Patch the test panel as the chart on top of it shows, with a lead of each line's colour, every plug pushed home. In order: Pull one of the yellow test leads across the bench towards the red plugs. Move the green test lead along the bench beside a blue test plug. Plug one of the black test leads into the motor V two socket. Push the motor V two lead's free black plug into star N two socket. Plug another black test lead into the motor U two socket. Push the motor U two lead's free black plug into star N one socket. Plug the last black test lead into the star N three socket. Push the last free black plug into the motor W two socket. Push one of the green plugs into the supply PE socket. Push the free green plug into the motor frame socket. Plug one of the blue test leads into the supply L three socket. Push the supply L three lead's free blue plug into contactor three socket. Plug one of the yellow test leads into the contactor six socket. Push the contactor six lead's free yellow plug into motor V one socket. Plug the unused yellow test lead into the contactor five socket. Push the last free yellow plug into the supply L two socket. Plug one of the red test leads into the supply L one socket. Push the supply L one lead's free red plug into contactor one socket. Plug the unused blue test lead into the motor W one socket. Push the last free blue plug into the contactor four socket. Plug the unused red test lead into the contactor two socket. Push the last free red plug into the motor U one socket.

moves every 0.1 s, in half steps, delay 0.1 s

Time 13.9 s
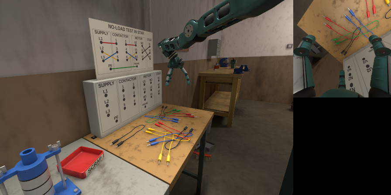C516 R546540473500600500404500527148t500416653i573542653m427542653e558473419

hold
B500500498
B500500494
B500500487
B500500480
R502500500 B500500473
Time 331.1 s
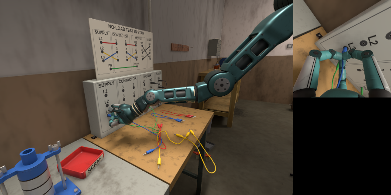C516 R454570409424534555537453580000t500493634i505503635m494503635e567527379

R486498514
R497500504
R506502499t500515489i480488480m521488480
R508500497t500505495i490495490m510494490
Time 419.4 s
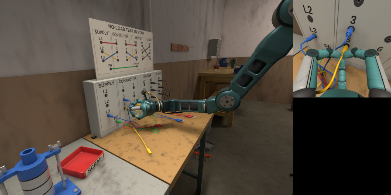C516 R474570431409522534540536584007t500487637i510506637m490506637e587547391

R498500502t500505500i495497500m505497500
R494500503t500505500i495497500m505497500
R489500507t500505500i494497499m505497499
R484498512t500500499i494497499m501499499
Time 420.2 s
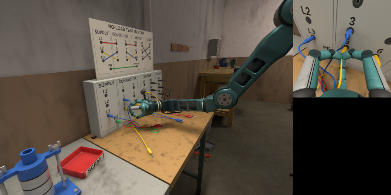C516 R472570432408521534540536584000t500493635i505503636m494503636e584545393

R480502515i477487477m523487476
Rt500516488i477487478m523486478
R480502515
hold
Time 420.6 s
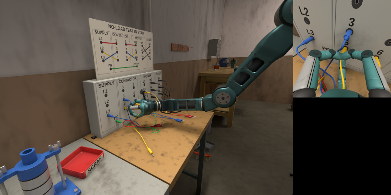C516 R472570433408521534539537584000t500493634i505503635m494503635e583544394

hold
R493502505
R503504496t500516488i478487478
R507504491t500510492i485491485m516491485
R509502491t500497498i500500496m501499496
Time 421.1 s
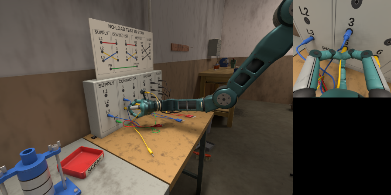C516 R472570433409521534540536584000t500493635i505503636m494503636e584545392

R507502493t500487502i512507500m490506500
R507502493t500486502i514508501m488507500
R509502491t500487502m488507500
R509500493i505503501m494503501
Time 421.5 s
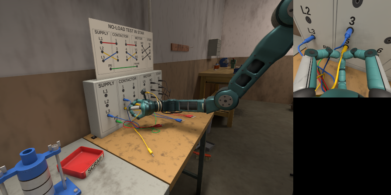C516 R473570432409522534540536584014t500483636i513507635m487507635e586546391

R514490490
R520480485498498498500t500499500m501500501
R527470479495490493500t500502500
R531462478491480489500t500503500
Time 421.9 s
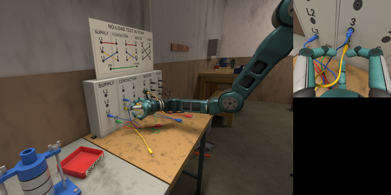C516 R476569429408522533540536584027t500476637i518510636m481511637e590548389

R533458478488476484500t500503500
R534460476488474482500
R534460476488474482500
R531462478488476484500
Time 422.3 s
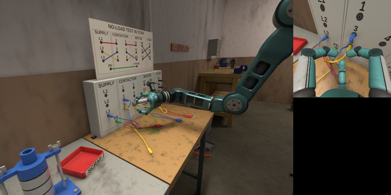C516 R483561424407534517530539587025t500479637i518510636m482510637e594550389

R518476486491486491500
R507492495497494495500
hold
hold
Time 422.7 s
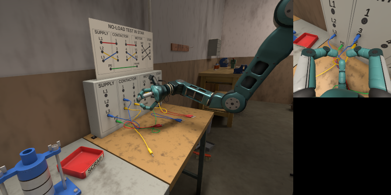C516 R488556420409541505524542588024t500479637i518510636m482510637e594549391

hold
hold
R500496500
R500486500e500486500
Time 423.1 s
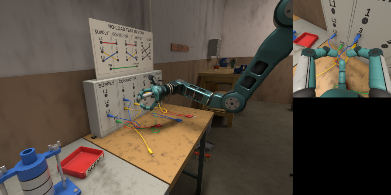C516 R487556420409541505524542588024t500479637i518510636m482510637e594549391

R500470500e500468500
R500454500e500456500
R500446500e500454500
R500446500e500454500
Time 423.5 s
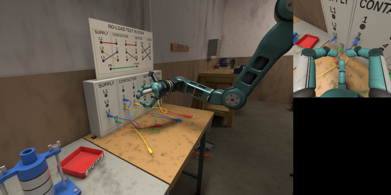C516 R487550421409541505524542588024t500479637i518510636m482510637e594544391

R500450500e500454500
R500454500e500456500
R500458500e500458500
R500460500e500458500
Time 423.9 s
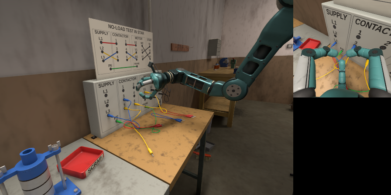C516 R487540421409541505524542588024t500479637i518510636m482510637e593534391

R500460500e500458500
R500458500e500458500
R500466500e502458498
R500478500e502466498
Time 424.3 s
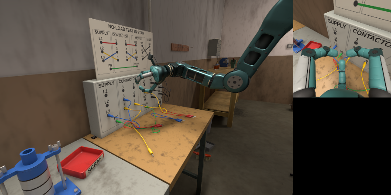C516 R487530421409541505524542588024t500479637i518510636m482510637e594524391

hold
R500500500
hold
hold
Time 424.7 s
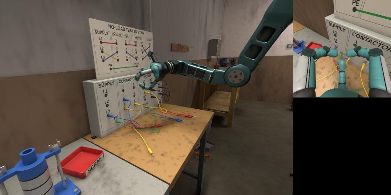C516 R487529421409541505524542588024t500479637i518510636m482510637e594521391

hold
R510502489503488496500
R519506476505472493500
R527516465510454489500
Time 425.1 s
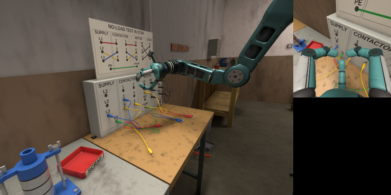C516 R489529419410543500519540589024t500479637i518510636m482510637e594521391

R532526460514442488500
R537534453520438489500
R538540445525442493500
R541546437537456507500
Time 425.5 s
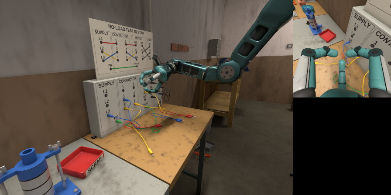C516 R496535409419551472486529595024t500479637i518510636m482510637e589518397

R543548433550470519500
R543546435559476526500
R538542443561476525500
R533540450560472522500
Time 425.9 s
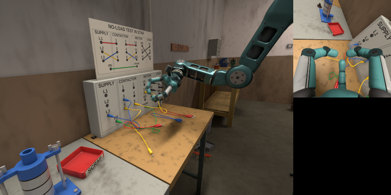C516 R504544396418550473463491593024t500479637i518510636m482510637e594522389

R531538454560468520500
R528536455558462516500
R528534457557458514500
R528534459555456512500
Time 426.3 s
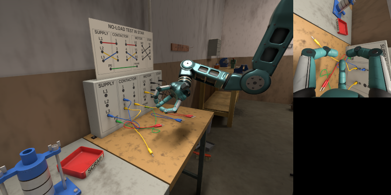C516 R510552387418551474447450569024t500479637i518510636m482510637e603526380

R528534459553454509500
R526534459552450507500
R526536459548448505500
R526538459546444500500
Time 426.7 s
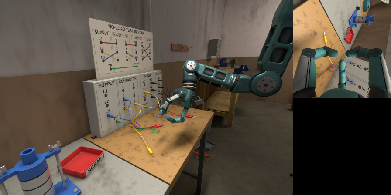C516 R516560378424556467435428525024t500479637i518510636m482510637e607527375

R526538459543442498500
R526538457539440495500
R526540457536440491500
R524542457532438486500
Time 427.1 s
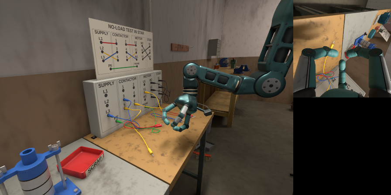C516 R522568369441569457434429475024t500479637i518510636m482510637e607527373

R524544457528438484500
R522548457523438477500
R522550459518440470500
R517550466513446461500
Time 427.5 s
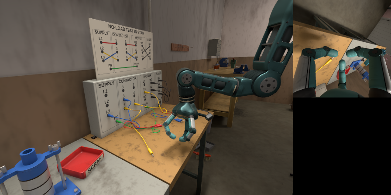C516 R528578360473583452446445436024t500479637i518510636m482510637e601526371

R512548473508456455500
R504534484505474452500
R499520492502490456500
R498510498501498464500
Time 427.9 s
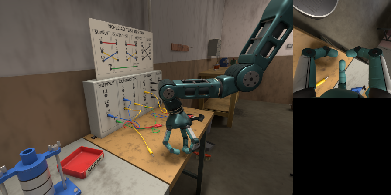C516 R531587355512588454451465420024t500479637i518510636m482510637e583520369

R500504500502500472500
R502502500
R502500500501502494500
hold
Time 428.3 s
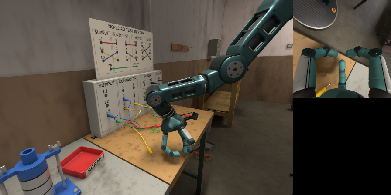C516 R532588355527585454446474420024t500479637i518510636m482510637e569512369

R500500500500500500500
B501500500
B509500500
B523500500
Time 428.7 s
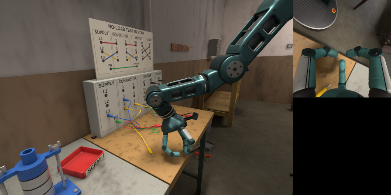C516 R531587356527585454446474420024t500479637i518510636m482510637e568512369

B539500500
B551500500
R491504507 B557500500
B557500500
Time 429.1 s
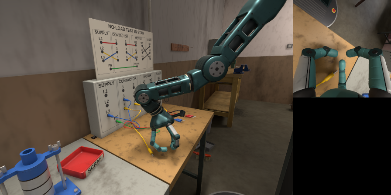C516 R518588365527585454446474420024t500479637i518510636m482510637e557512376

B550500500
B538500500
B523500500
hold
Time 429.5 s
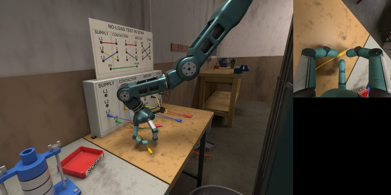C516 R501588376527584454446474420024t500479637i518510636m482510637e540512388

hold
hold
hold
hold
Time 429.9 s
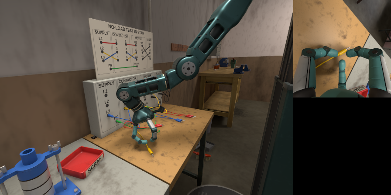C516 R502587376527585454446474420024t500479637i518510636m482510637e539512390

hold
R482502512
R471502520
R475500517
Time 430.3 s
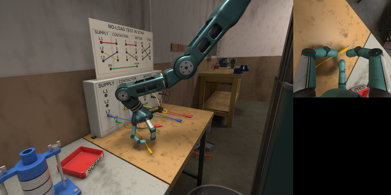C516 R499588378527585454446474420024t500479637i518510636m482510637e537511390

R491500509
hold
hold
hold
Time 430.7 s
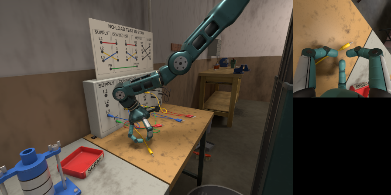C516 R497588380527585454446474420024t500479637i518510636m482510637e532507391

hold
hold
R506506485500498500500
R514510470
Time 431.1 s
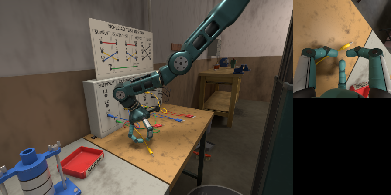C516 R497588379527585454446474420024t500479637i518510636m482510637e532507391

R519514462500496500500
R519514464
R514520474
R508524487
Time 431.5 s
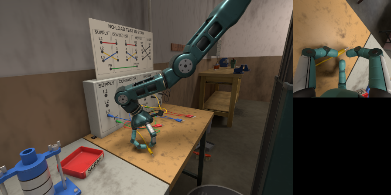C516 R501591372528585455448474419024t500479637i518510636m482510637e535509388

R503524496
R500520500t500502500i498499500m503498499
R500514500t500505500i496498500m505497499
R500510500
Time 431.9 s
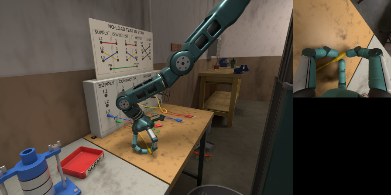C516 R501595371528585455448474419020t500481637i516509636m484509636e531506387

R504508501500498500500t500504500i496498500m504498500
Rt500504500i496498500m503498501
Rt500504500i496498500m503498501
Rt500499500i499500500m499500500
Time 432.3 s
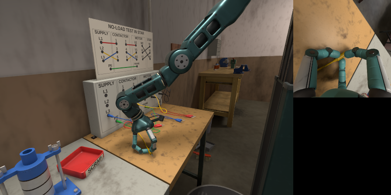C516 R501596371527585455449473418012t500486636i513507636m487507636e530505386

Rt500501499i498499499m502499498
Rt500502498i497498498m504498497
Rm504498497
hold
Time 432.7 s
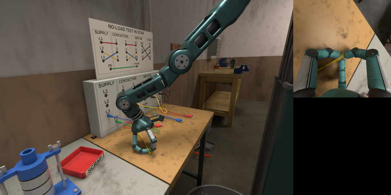C516 R501596371527585455449473418011t500486636i511506635m488507636e531505386

R506504499
R506496499t500503498m505497497
R508484501
R511482512t500505497i498499500m507495495
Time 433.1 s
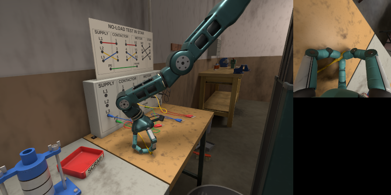C516 R501595371528585455449474418009t500486636i509505634m488507636e534508387

R513488520t500503498i500500501m505496496
R512502518i501501502m505496496
R505512507i501501501m504497497
R500512500t500501500i500500499m501499499
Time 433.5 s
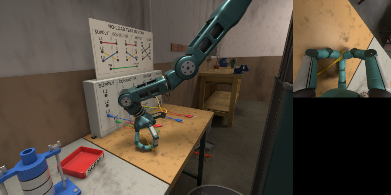C516 R503594374528585455449474418009t500486636i510506635m488507636e537511388

R498508498t500499500m499500500
Ri500500499m499501500
Rt500498500i502501500m498501500
Rt500497500i503502500m497501500
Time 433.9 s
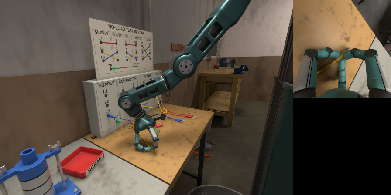C516 R503595374528585455449474418011t500485636i510505634m487508636e536510388

R502502500t500503500i500500502m502499500
R500506500t500505500m504498500
R500508500i498499502
Rt500500499i501500501m500500499
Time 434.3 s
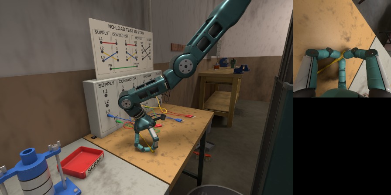C516 R503596374528585455449473418010t500486637i511506635m487507637e535509388

Rt500502498i498499499m502499498
Rt500503498i496498498m504498497
Rt500503498
hold
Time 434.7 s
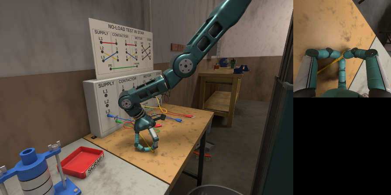C516 R503596374528585455449473418010t500486636i510506634m488507636e535509388

Rt500504497m505497496
Rt500505497m506497496
hold
hold
hold
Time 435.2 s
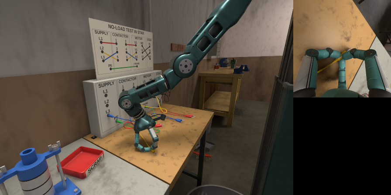C516 R503596374527585455449473418008t500486636i508505633m488507636e535509388

hold
R504500499t500503498m503498498
R504494499t500501500i500500501m500500499
Rt500499500i501501500m499500500
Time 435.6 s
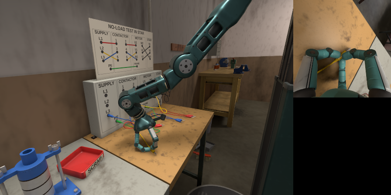C516 R503596374527585455449473418008t500486636i508504633m488507636e536510388

R500494500t500498500i502501500m499501500
R500492500t500497500i503502500m498501500
R500486500t500497500i503502500m497502500
R502476500t500495500i506503501m496502500
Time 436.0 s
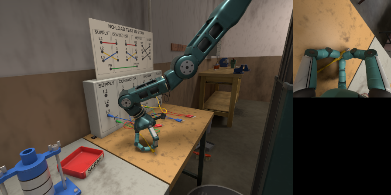C516 R503594374528585455449474418011t500484637i509505633m486508636e537511388

R500464500i506503502
R500456502i505503503
R498466502i504502502
R500486500
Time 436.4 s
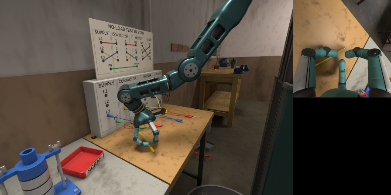C516 R503587374528585455449474418022t500480637i516509635m483510636e541514388

hold
hold
hold
R498500502499500494500
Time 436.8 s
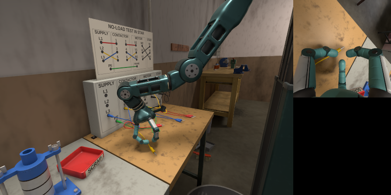C516 R503586374528585455449474418024t500479637i517510636m483510636e541514388

R497500504499500490500
R490502517501500492500
R484508528
R481508536499500504500
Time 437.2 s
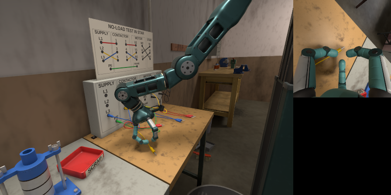C516 R502586376532583455447476418024t500479637i517510636m483510636e534509389

R483508534499500510500
R489506521501502510500
R497502508
hold
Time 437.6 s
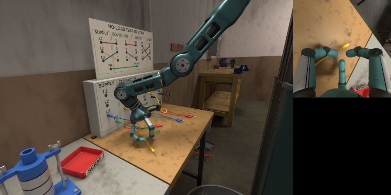C516 R499588381528584454448473419024t500479637i517510636m483510636e535509392

hold
hold
R508506485500508500500
R518512470500516500500
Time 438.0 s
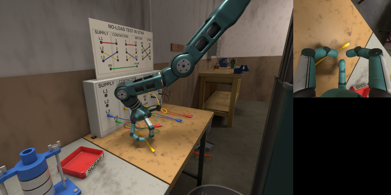C516 R499588381528585455448474419024t500479637i517510636m483510636e535509392

R523516463500522500500
R519514464500522500500
R513520476500514500500
R506526487
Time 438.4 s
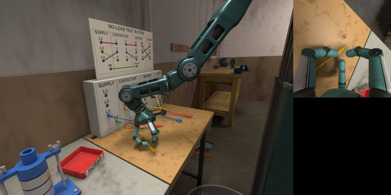C516 R503590375521585452438474426024t500479637i517510636m483510636e541514390

R503524496
R500518500t500504500i498499501m502499500
R500514500t500506500i496498501m504498500
R500510500
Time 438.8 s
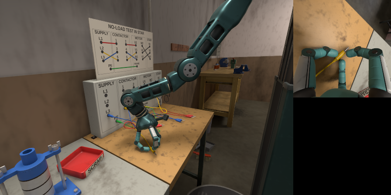C516 R503595373520585451436474428023t500480637i517510636m483510636e540513389

Rt500504500i495497500m504498501
Rt500504500i495497499m504498500
Rt500504500i499500499m504498500
Rt500500499i499499499m501499499
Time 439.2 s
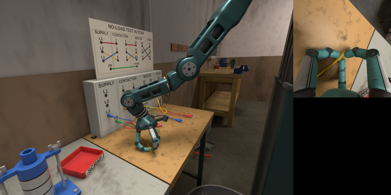C516 R503596373520585451436473428012t500487637i513507637m487508637e539512389

Rt500501498i496498498m503498497
R504506499t500503497i495497497m505497496
Rt500503498i497498498m504498497
Ri499499500
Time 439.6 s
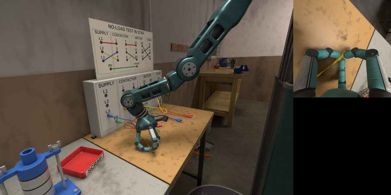C516 R503596373519585451436473428010t500486636i511506635m487507636e539512389

Rt500504497m505497497
R504498499
R506490499t500505496i499499501m506496496
R504480501
